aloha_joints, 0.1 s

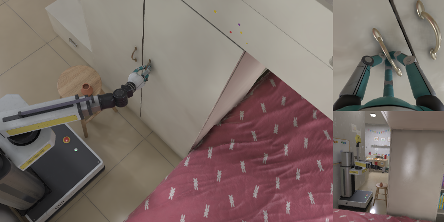R joints 29 23 27 71 -42 -106, 714 -191 897, 96 19 -21, 8 53 84, 0, tips 0 -7 148, 7 5 148, -7 4 148. Torso joints 469. Camera 64 -782 2356, 34 22 -91, 69 -72 9
[0.508, 0.023, 0.027, 1.247, -0.730, -1.857, 0.00, 0.000, -0.007, 0.148, 0.007, 0.005, 0.148, -0.007, 0.004, 0.148, 0.469]

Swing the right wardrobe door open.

[0.517, 0.021, 0.026, 1.253, -0.747, -1.865, 0.00, 0.000, -0.001, 0.145, 0.001, 0.001, 0.144, 0.000, 0.000, 0.144, 0.469]
